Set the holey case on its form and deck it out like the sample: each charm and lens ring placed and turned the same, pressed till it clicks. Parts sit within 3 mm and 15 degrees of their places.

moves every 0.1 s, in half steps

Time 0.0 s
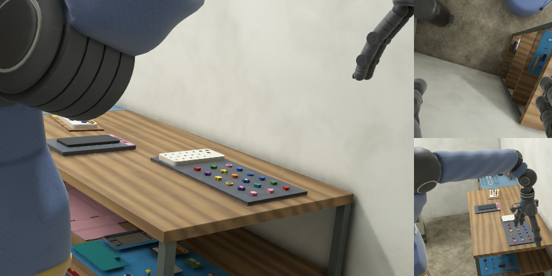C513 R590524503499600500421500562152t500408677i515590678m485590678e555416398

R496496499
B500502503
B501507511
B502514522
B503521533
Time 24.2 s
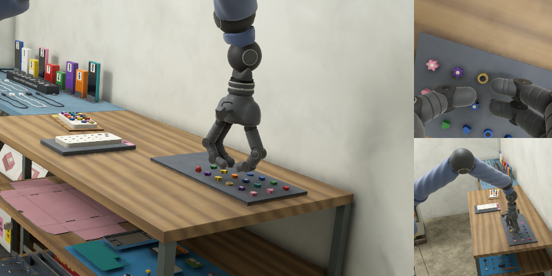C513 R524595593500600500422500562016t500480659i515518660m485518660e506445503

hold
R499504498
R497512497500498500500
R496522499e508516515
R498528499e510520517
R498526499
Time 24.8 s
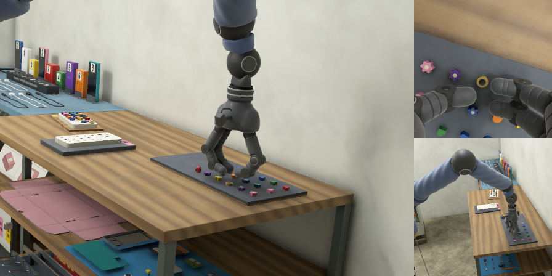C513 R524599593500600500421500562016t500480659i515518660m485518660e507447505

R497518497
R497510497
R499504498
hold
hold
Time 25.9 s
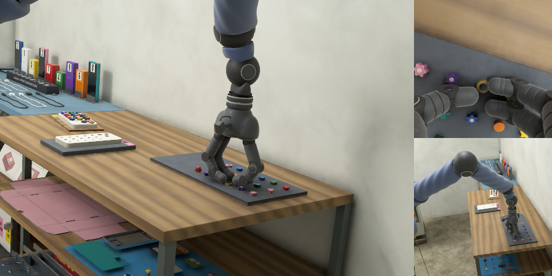C513 R524604593500600500421500562009t500483659i515515661m485513660e508449506

Rm500496500
Ri500500499m500496500
Rm500496500
Rt500501500i500498499m500501500
Rt500502500m500501500
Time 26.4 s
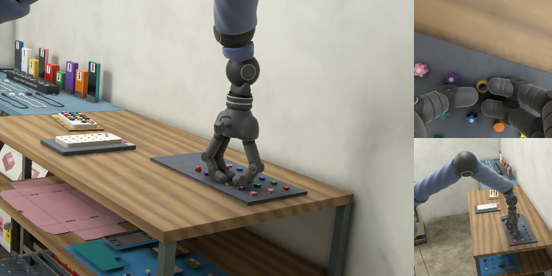C513 R524604593500600500421500562007t500482658i515515660m485510660e508449506

Rt500505500i500495500m500498500
Rt500502500i500499500m500499500
Rt500501499i500499499m500499500
Rt500501498
hold
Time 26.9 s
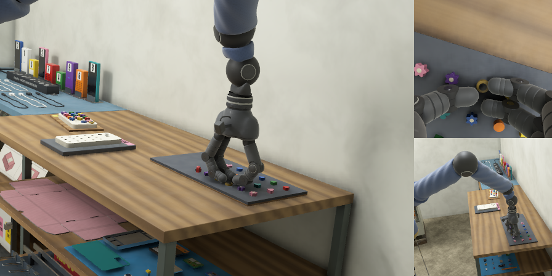C513 R524604593500600500421500562007t500483659i515515660m485509660e508449506

hold
R500480500
R499462502
R490450507
R473450515
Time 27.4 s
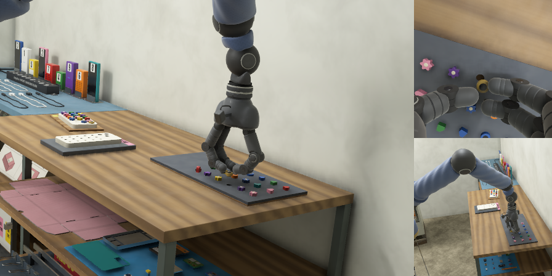C513 R523597594500600500421500562007t500483658i515515660m485509660e506446505

R455460535
R440470556
R428484569
R421492573
R419496573e510534565
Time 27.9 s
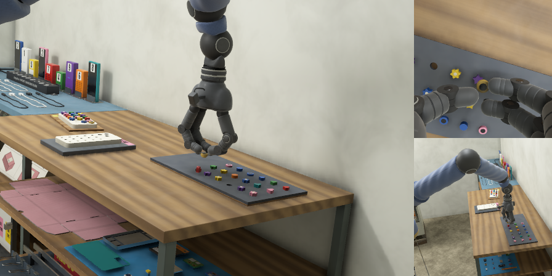C513 R507592611500600499421500562007t500483658i515515660m485509660e507448513

R416496574e509536569
R418496574e507536571
R421498573e504538572
R424498568e508548567
R431496561e507548562
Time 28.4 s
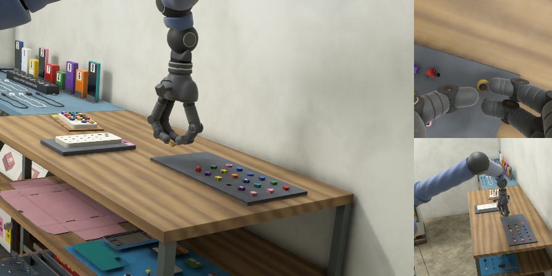C513 R487592630500600499421501562007t500483658i515515660m485509660e508456532

R436496557e497532562
R436494557e483514566
R436496557e474502568
R435494560e467494572
R435494560e463488571
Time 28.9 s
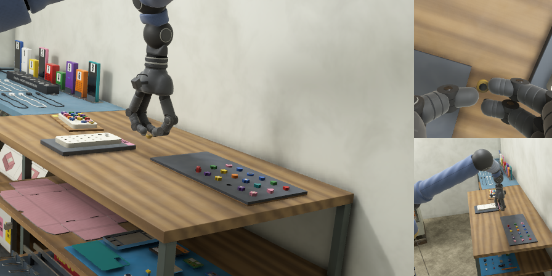C513 R471591646500600499421501562007t500483658i515515660m485509660e503458550

R430496563e456486575
R424496570e448486581
R421496573e441486583
R421496573t500502500i500497499m500499500
R424498568e448504574
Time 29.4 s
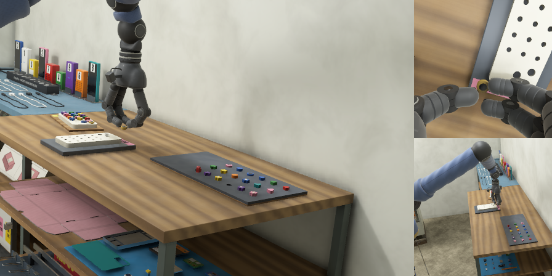C513 R454592663500600499421501562006t500483658i515515660m485508660e487453572

R432502562e459516565
R445508549
R459512536
R473514521
R487514509
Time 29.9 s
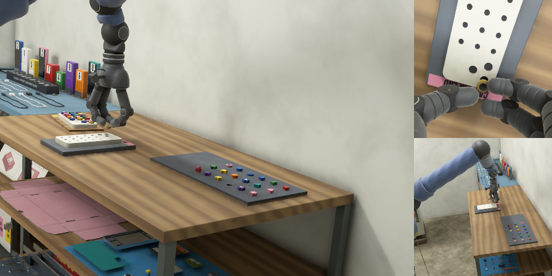C513 R440595676500600499421501562006t500483659i515515660m485508660e477454586

R496512501
R499508498
R499504498
hold
hold
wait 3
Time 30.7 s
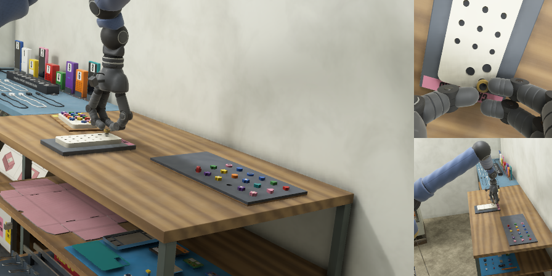C513 R440598676500600500421500562006t500483659i515515660m485508660e477456587

R499496496
hold
hold
hold
R499498498
R499500498
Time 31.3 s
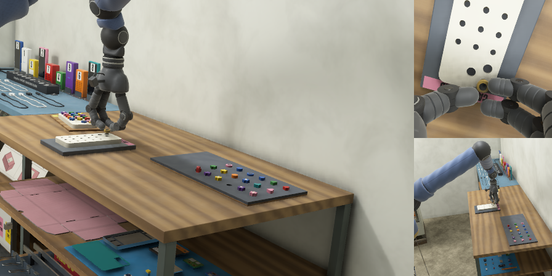C513 R440598676500600500421500562006t500483659i515515660m485508660e477456587

R499502498
R499502498
hold
R499500498
hold
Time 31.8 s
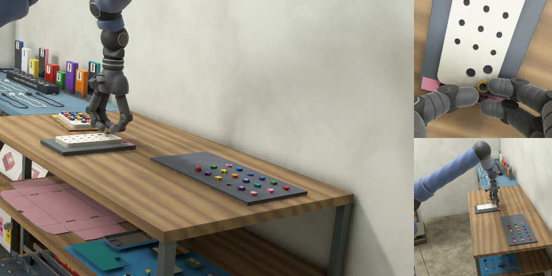C513 R440599676500600500421500562006t500483659i515515660m485508660e477456587

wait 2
Rt500501500i500499500
Rt500500501i500499500
Rt500498500i500502500m500502500
Rt500497500i500503500m500503500
Rt500495499i500505500m500509500
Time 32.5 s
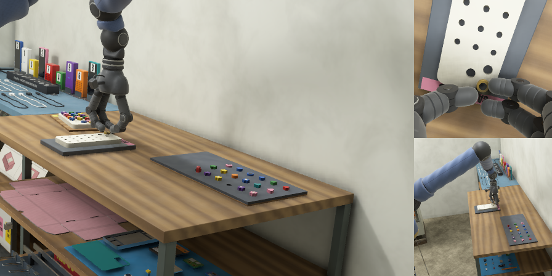C513 R440599676500600500421500562009t500481659i515517660m485509660e477456587

Rt500498499i500502499m500509500
hold
hold
R499494498t500501500
R499488498
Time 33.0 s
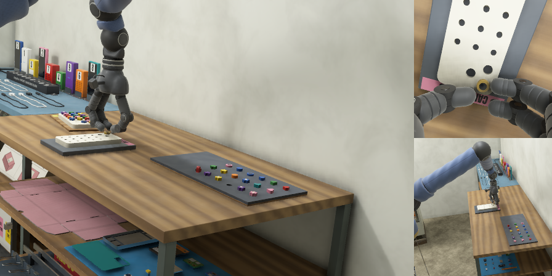C513 R440599676500600500421500562016t500480658i515518660m485518660e477456587

R492486498503500503500
R481488501506500508500
R477494502506500508500
R478496504506500508500
R480502503505500505500
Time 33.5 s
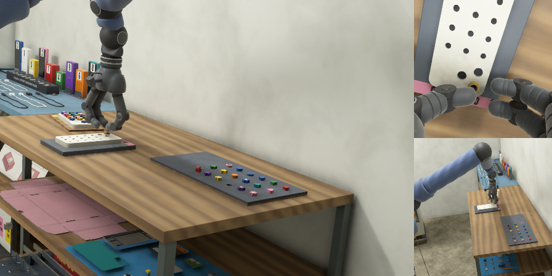C513 R437597677495600504422494562016t500480659i515518660m485518660e481458584

R490508499
R497514497
R499516498
R499520498
R498524499t500498503
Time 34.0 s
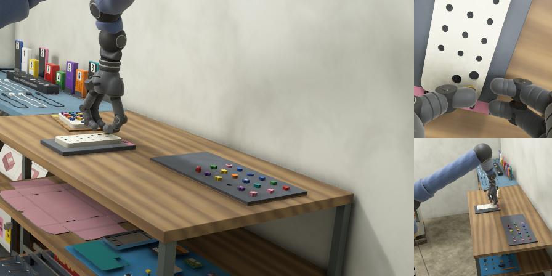C513 R436600677494600504422493562014t500482655i515518660m485518660e481459585

R498524499
Rt500497506
Rt500496507
Rt500495508
Rt500495509
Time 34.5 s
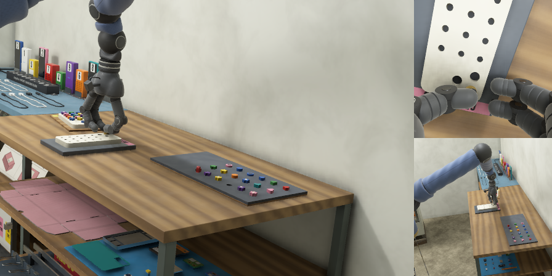C513 R436600677495600504422494562014t500482654i515518660m485518660e480459586

R498516499t500495510
R498510499t500494511
R498496499
R501478498t500493509
R513466491501498502500t500494507
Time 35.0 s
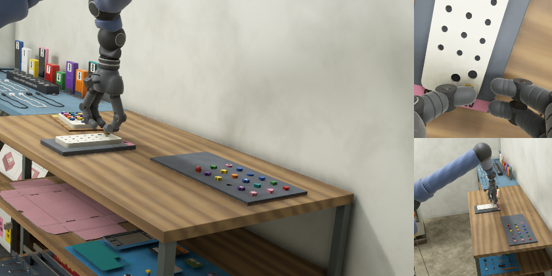C513 R435598678495600504422493562017t500479663i515518660m485518660e480458585

R535458479501496502500
R557460466502496501500t500502496
R577472455501494498500t500504493
R593486452499492498500t500504494
R599494453497492497500
